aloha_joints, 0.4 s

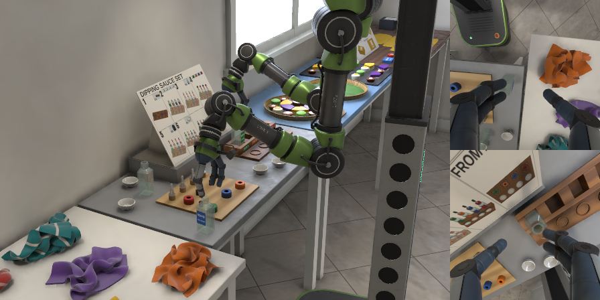R joints 12 11 107 35 -95 128, 545 -254 178, 0 1 -100, -64 -77 -1, 58, tips 0 -38 146, 12 36 147, -12 37 146. L joints 20 -4 129 -35 -100 -134, 387 399 198, 0 0 -100, 17 99 0, 59, tips 0 38 145, 12 -38 146, -12 -38 146. Torso joints 693. Base. Camera -181 1787 968, 32 -86 -40, -94 -34 -1
[0.352, -0.074, 2.249, -0.603, -1.743, -2.332, 0.47, 0.000, 0.038, 0.145, 0.012, -0.038, 0.146, -0.012, -0.038, 0.146, 0.212, 0.190, 1.869, 0.618, -1.667, 2.240, 0.46, 0.000, -0.038, 0.146, 0.012, 0.036, 0.147, -0.012, 0.037, 0.146, 0.693, 0.000, 0.000, 0.000]

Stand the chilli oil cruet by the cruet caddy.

[0.351, -0.075, 2.250, -0.604, -1.742, -2.331, 0.47, 0.000, 0.038, 0.145, 0.012, -0.038, 0.147, -0.012, -0.038, 0.147, 0.438, 0.294, 1.785, 0.447, -1.524, 2.516, 0.46, 0.000, -0.038, 0.146, 0.012, 0.036, 0.147, -0.012, 0.036, 0.147, 0.693, 0.000, 0.000, 0.000]
